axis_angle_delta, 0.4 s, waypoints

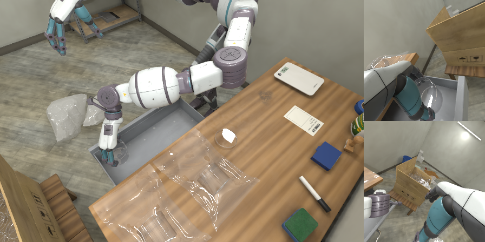R 854 66 1142, 0 0 -100, 100 0 0, 119, tips 21 -14 152, 30 130 154, 6 130 155. L 962 294 780, -1 1 -100, -71 -70 0, 81, tips 22 -7 153, 30 -109 155, 6 -109 155. Camera 1011 771 1544, -39 -43 -81, -75 67 1

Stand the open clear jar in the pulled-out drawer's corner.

right position: -0.1 0.0 0.0
left position: -0.1 0.0 -5.6; rotation: -0.17 -0.98 -0.05 0.5; gripper: 6.7; thumb: 0.1 -1.7 0.0; index: 0.0 1.1 0.0; middle: 0.0 0.7 0.0
